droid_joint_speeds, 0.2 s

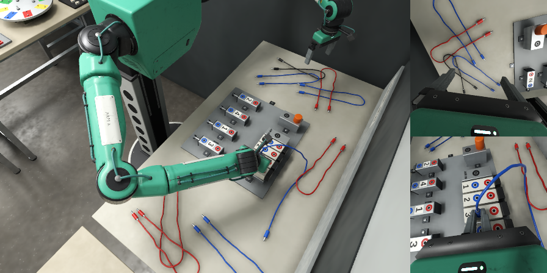R joints 67 41 -89 95 102 -45 -49, 579 -64 80, 0 67 -74, 100 0 0, 11. L joints 98 68 -104 102 -88 83 -170, 556 431 210, -1 0 -100, -39 -92 1, 110. Torso joints 737. Base. Camera 725 -598 956, -34 46 -82, 81 59 -1

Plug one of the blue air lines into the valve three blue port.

[0.01, 0.00, 0.00, 0.01, 0.00, -0.01, 0.03, 0.81, 0.00, 0.00, 0.00, 0.00, 0.00, 0.00, 0.00, 0.00, 0.001, 0.000, 0.000, 0.00]
